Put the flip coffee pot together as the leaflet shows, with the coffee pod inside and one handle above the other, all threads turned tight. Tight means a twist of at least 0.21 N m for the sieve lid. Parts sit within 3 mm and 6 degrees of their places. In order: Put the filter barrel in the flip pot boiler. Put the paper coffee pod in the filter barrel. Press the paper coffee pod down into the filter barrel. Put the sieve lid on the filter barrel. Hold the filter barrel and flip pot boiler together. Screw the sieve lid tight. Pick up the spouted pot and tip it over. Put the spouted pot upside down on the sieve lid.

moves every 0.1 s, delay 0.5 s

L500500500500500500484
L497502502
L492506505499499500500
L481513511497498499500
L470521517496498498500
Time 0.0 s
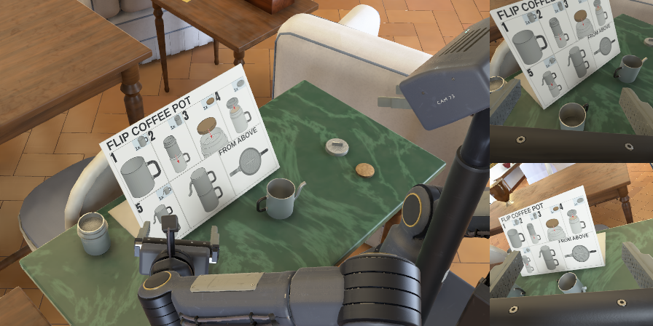C546 R578695490415529544552535578110e624667387 L473711412499542591600508498110e541651340

L462527521495497498500
L461528521495497499500
L460528521495497499500
L458529522495496498500
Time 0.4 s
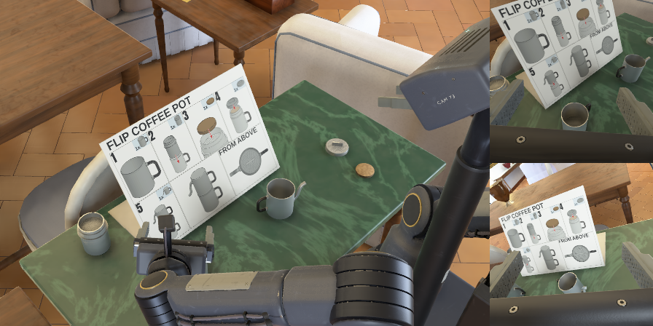C546 R578695490415529544552535578110e623667387 L469713415498544590600508499094e536650341

L458530523495496498500
L460529523495496499500
L461528521495496499500
L461527521495496499500
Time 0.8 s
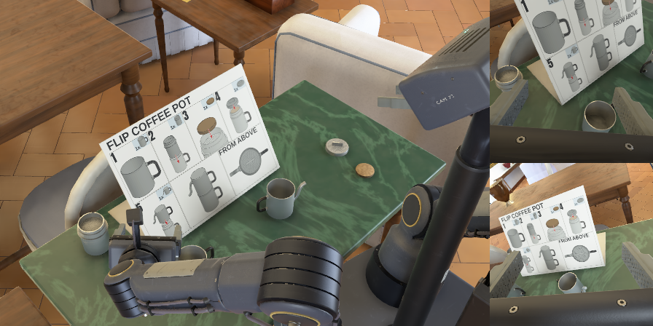C546 R578695490415529543552535578110e623667387 L453725423496550586600505502094e513650346

L461527520495496499500
L462526520495497498500
L469521517496497499500
L478515512497498500500
